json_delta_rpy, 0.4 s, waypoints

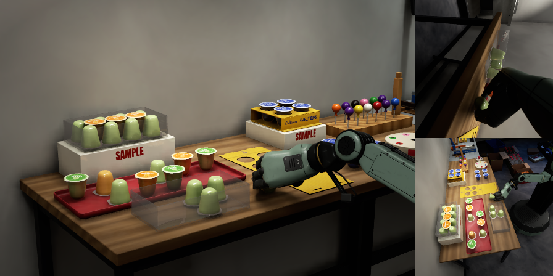R 584 -175 26, 56 -65 -52, 75 66 0, 18, tips 20 30 148, 20 81 150, 8 52 88, -14 49 78. Camera 9 1258 588, 44 -85 -28, -89 -46 -1

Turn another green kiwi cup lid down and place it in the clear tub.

{"arm": {"position": {"x": 2.8, "y": 3.1, "z": 50.0}, "rotation": {"roll": 6.8, "pitch": 3.6, "yaw": -1.1}, "grip": 0.01, "thumb": {"thumb_x": 1.0, "thumb_y": 10.6, "thumb_z": -2.0}, "index": {"index_x": 1.0, "index_y": -9.1, "index_z": -2.0}, "middle": {"middle_x": 0.8, "middle_y": 0.0, "middle_z": -6.8}, "ring": {"ring_x": 0.0, "ring_y": -0.4, "ring_z": -5.6}}}
